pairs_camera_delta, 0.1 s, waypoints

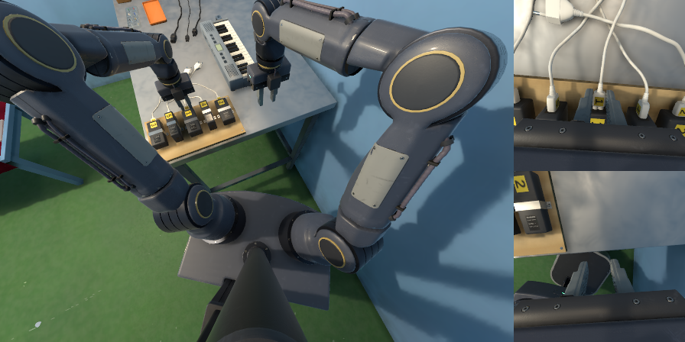R 32 -236 561, 0 36 93, 92 -37 15, 34. L -277 -253 672, 0 35 94, 91 -38 15, 19. Camera 571, 0 -36 -93

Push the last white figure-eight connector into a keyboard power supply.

R: position x=+0 y=+0 z=+0 | L: position x=+6 y=+13 z=-5 rotation rx=+0.2 ry=-0.3 rz=-0.4 grip=-19
